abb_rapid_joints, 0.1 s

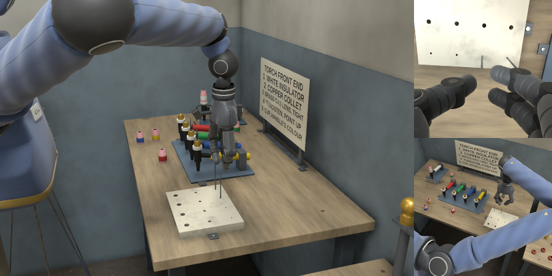R joints 134 51 -127 118 -76 23 61, 654 -342 143, 0 2 -100, 0 100 2, 14, tips 0 -19 176, 15 17 178, -15 18 178. Torso joints 538. Base. Camera 361 -1304 611, 23 90 -37, 97 -26 -2
MoveAbsJ [134.3,51.2,-126.9,118.3,-76.4,23.2,61.4], vmax, fine, tool0;
g_MoveTo 14.0;
Set_thumb [0.0,-19.1,176.5];
Set_index [15.2,17.4,177.7];
Set_middle [-15.2,17.6,177.8];
Set_torso [538.0];
Set_base [0.0,0.0,0.0];

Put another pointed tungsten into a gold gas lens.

MoveAbsJ [133.6,51.4,-127.0,118.5,-76.0,22.5,61.5], vmax, fine, tool0;
g_MoveTo 14.6;
Set_thumb [0.0,-19.2,176.7];
Set_index [15.2,17.7,177.9];
Set_middle [-15.2,17.7,177.6];
Set_base [0.1,0.0,0.0];
